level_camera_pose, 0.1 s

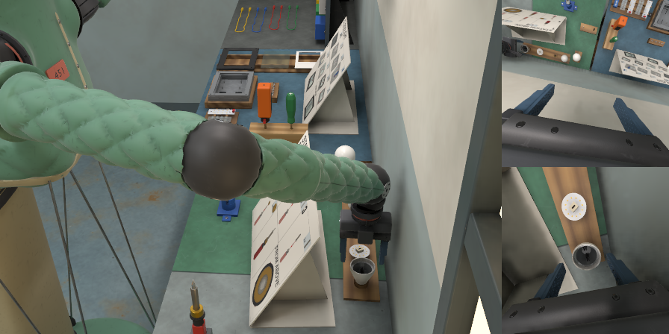R 220 942 1019, 0 100 0, 99 0 -14, 76. L 263 398 1498, 0 100 0, 10 0 99, 110. Camera 1037, -2 56 83, 100 4 0
R555735505500600500599500486076 L566600624500600500510500599110

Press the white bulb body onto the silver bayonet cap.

R556739505 L566600625500600500510500599110
